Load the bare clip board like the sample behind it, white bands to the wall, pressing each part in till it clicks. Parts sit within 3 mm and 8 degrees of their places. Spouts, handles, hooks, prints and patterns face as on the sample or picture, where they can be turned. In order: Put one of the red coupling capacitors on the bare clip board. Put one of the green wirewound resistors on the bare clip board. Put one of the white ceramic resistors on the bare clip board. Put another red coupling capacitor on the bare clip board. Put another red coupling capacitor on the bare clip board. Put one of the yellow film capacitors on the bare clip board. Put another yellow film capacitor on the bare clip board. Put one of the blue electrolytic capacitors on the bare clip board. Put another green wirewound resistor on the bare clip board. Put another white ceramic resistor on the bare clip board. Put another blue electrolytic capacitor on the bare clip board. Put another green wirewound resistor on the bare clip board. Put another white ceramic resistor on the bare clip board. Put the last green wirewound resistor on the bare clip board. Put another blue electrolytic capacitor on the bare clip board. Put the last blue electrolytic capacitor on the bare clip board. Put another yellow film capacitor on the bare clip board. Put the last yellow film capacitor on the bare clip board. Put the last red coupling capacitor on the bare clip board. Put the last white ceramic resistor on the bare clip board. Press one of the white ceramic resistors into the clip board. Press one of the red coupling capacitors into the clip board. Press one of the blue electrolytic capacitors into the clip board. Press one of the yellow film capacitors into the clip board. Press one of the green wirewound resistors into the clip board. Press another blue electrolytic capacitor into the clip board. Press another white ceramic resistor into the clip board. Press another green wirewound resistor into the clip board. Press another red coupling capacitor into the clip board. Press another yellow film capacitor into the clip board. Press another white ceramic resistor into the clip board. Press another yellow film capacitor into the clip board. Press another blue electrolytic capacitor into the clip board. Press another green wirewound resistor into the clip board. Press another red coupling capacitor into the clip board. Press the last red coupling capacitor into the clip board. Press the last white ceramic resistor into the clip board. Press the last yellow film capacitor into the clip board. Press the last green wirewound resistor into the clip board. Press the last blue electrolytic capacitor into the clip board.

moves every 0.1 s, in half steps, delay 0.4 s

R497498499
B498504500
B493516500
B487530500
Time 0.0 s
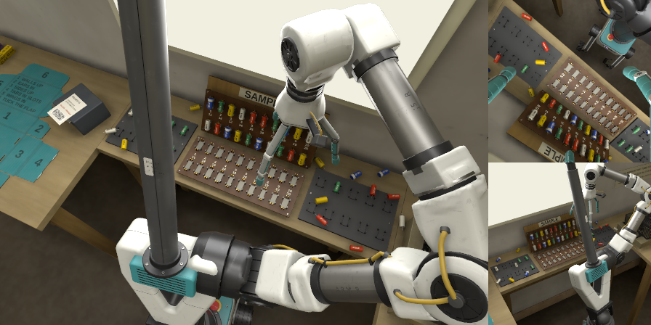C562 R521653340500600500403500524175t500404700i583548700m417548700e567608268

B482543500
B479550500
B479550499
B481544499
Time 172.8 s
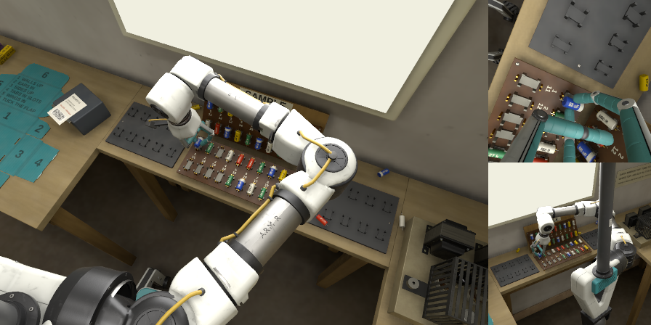C562 R460710379504598520543480588041t500553654i511506699m488507700e534638321

hold
hold
hold
Ri507504500m495503500
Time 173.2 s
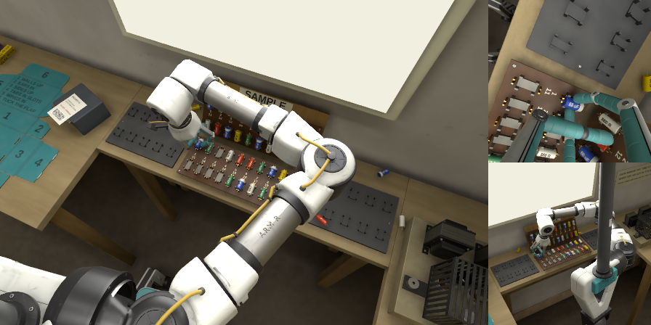C562 R460712380505598521544479587041t500553654i511506699m488507700e534639321

Ri513507500m491505500
Ri512507499m489506500
Ri504502500m496502500
Ri497498501m502499500
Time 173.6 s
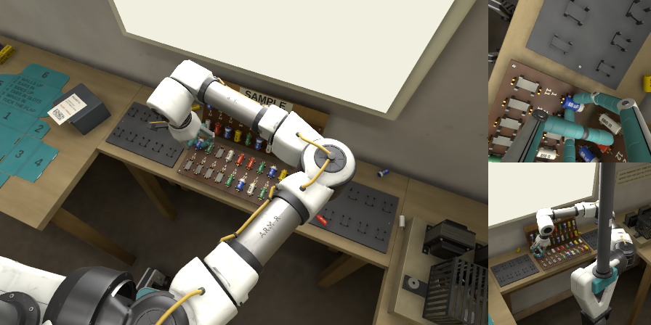C562 R460712380505598521544479587041t500553654i511506699m488507700e534639321

Ri495497501m505498500
Ri496498500
Rm502499500
hold
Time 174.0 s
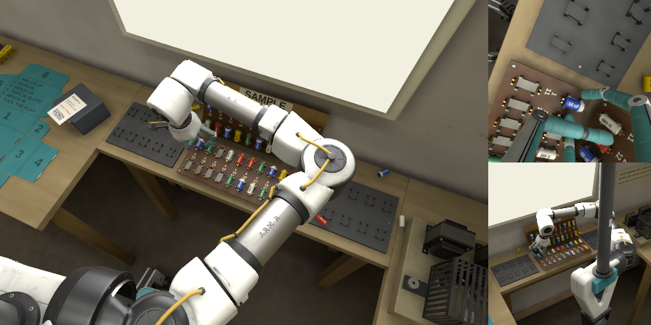C562 R460712380505598521544479587057t500553654i523513699m478512700e534639321

hold
R497488499
R501478497500502500500
R516468491501516502500
R538462481501534506500
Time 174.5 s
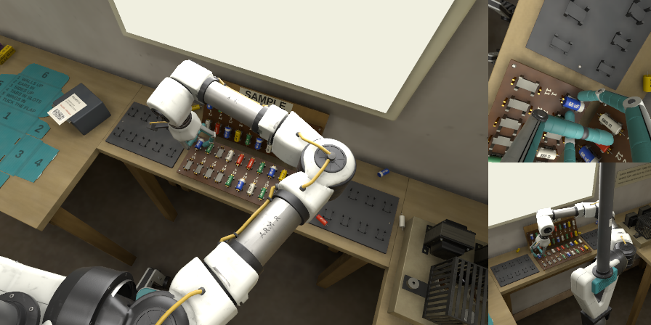C562 R460712380505598521544479587050t500553654i518510699m483510700e534639321

R571464468503560512500
R599468456505582515500
R618474450504600518500
R629478447505608520500
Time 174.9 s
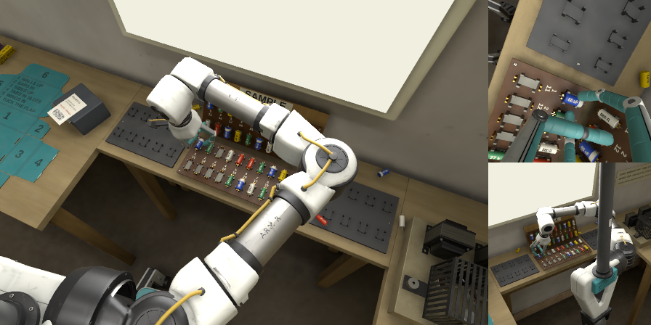C562 R461709379505598521548479585050t500553654i518510699m483510700e534638321

R634484447505614520500
R637486448507616521500
R637490450507616521500e557500372
R639492453509616520500e548498371
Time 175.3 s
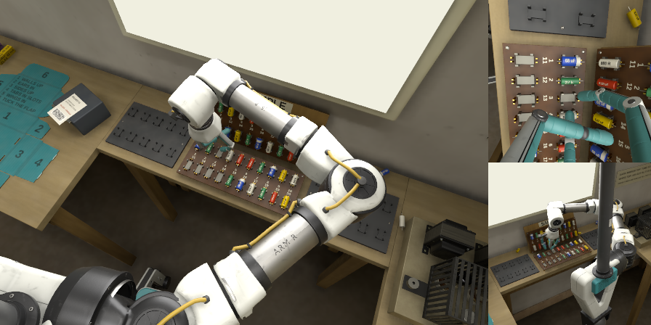C562 R474705374506598521577482561050t500553654i518510699m483510700e544637309

R640492455508616518500
R641494457508616518500
R641496459509616520500
R644496464509616520500
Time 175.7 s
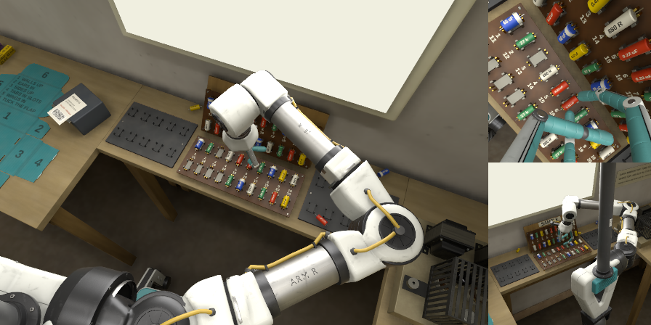C562 R499703365507598520600494495050t500553654i518510699m483510700e555638290

R647498467511616519500
R648500469511616519500
R650500472511616519500
R649502475513616518500
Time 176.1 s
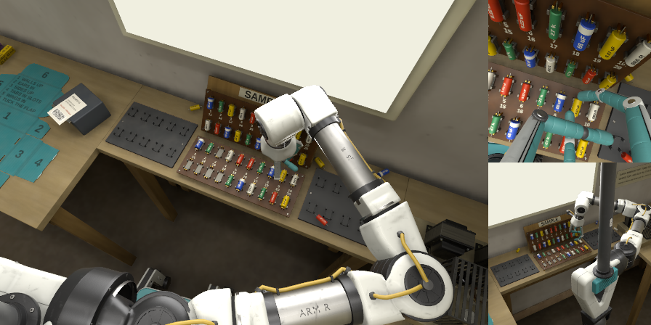C562 R522702358509598519576506436050t500553654i518510699m483510700e561638270

R651504481513614518500
R653506484512614517500
R655508490513616518500
R658510495514616518500
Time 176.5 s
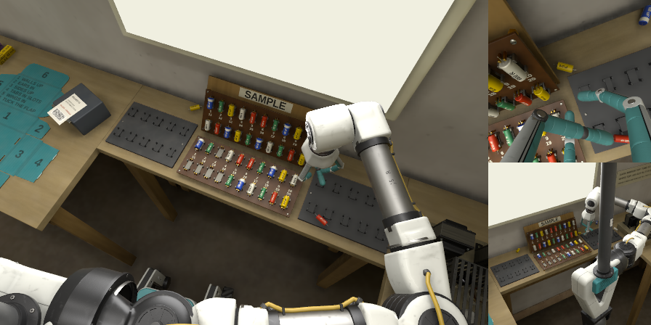C562 R547703354510598519521517404050t500553654i518510699m483510700e562638255

R657516504514612516500
R651522514513604514500e501504537
R623526526511582510500
R593524533508558507500
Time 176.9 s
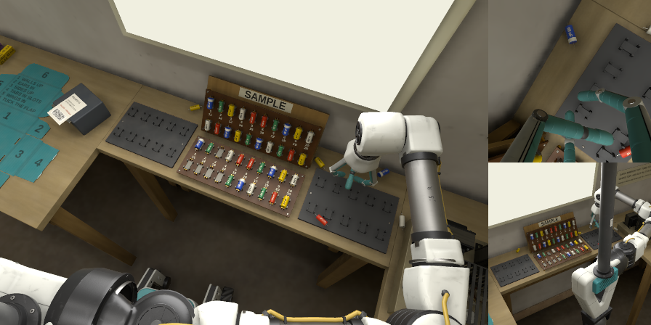C562 R572704352511598519458522412050t500553654i518510699m483510700e562638249

R555516526505534502500
hold
hold
hold
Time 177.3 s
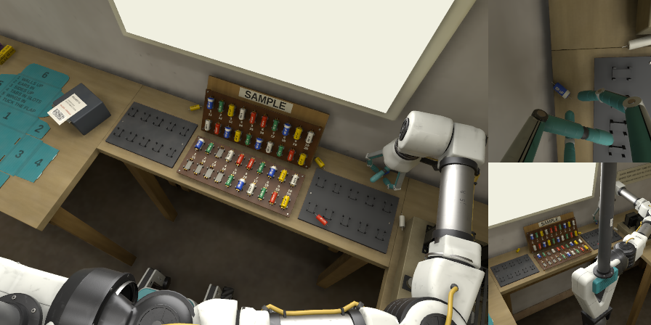C562 R595708355512598518417520448050t500553654i518510699m483510700e562639253

hold
hold
hold
R496496500
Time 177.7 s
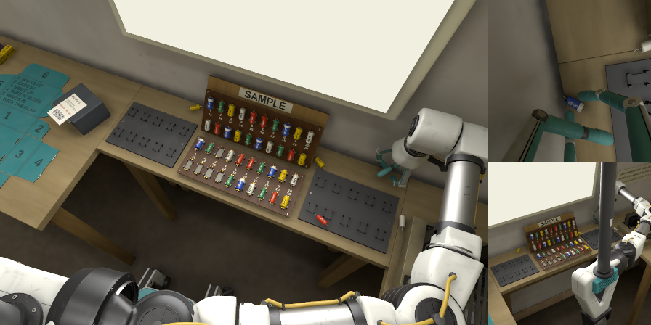C562 R601710357513597518412520458050t500553654i518510699m483510700e562640258

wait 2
R493506508500498500500
R489516514500496500500
R489526514
R493528508
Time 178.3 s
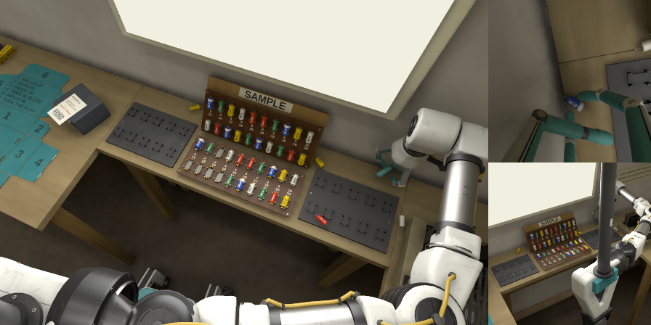C562 R600710357514597519412521458050t500553654i518510699m483510700e562640258

R496522502
R497516499
R497508499
hold
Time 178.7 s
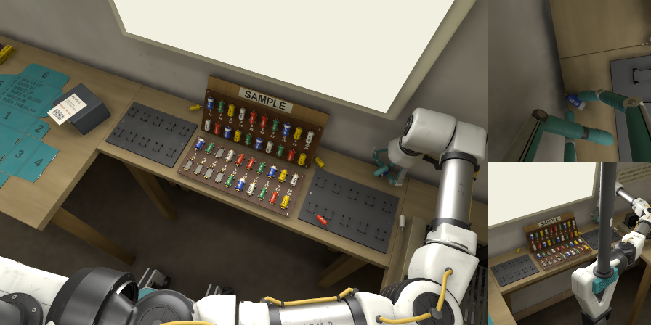C562 R599713360514597519412521456050t500553654i518510699m483510700e562640260

hold
hold
Ri492495500m508496500
hold
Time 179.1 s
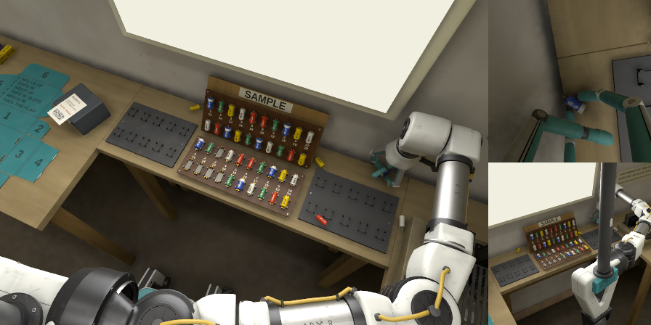C562 R599716360514597519412521456050t500553654i518510699m483510700e562641260

hold
Ri494498500m504497500
Ri491498499m507497499
Ri489497498m509496498
Ri487498496m512497496
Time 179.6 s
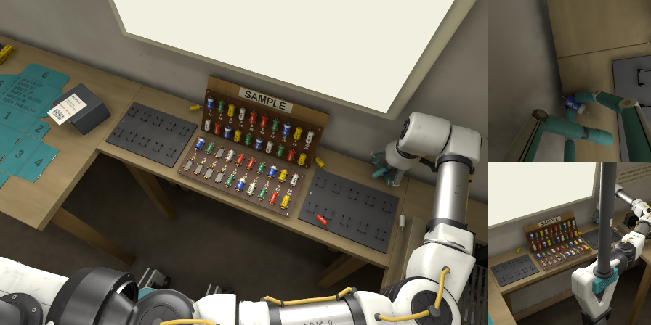C562 R599716360514597519412521456042t500553654i513507700m488507700e562641260

R497498499i486499495m514498494
Ri486500494m516500494
hold
hold
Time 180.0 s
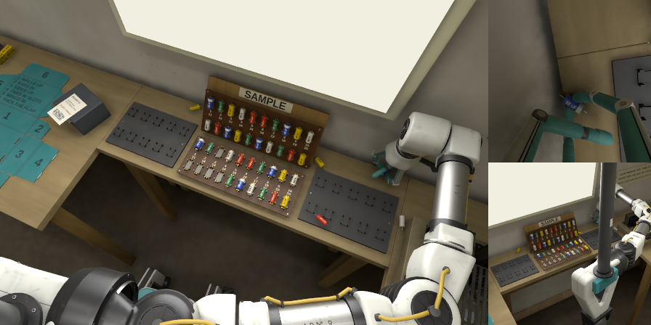C562 R599716360514597519412521456040t500553654i511505701m488505701e562641260

hold
R497490499
R497484499
R497474499
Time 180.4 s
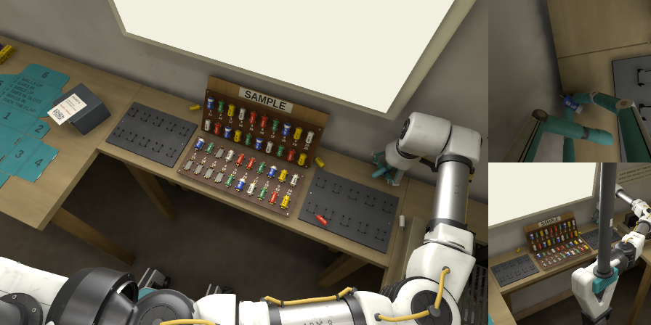C562 R599716360514597519412521456039t500553654i511505700m489505700e562641260

R494468496500498500500
R476464486497488499500
R453462477494472496500
R417462471488444492500
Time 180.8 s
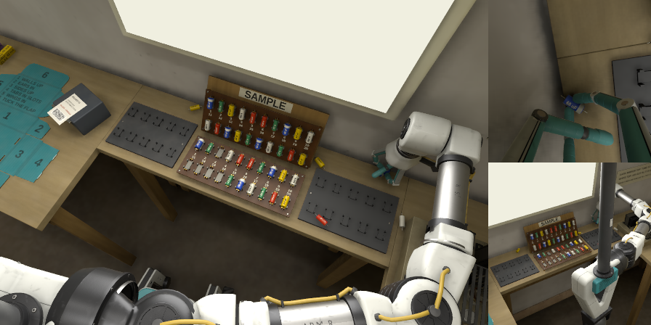C562 R599716360513597519412520456039t500553654i511506699m489506700e562641260

R388464471483420490500
R368470474478402490500
R358476480476392491500
R355480484477386493500
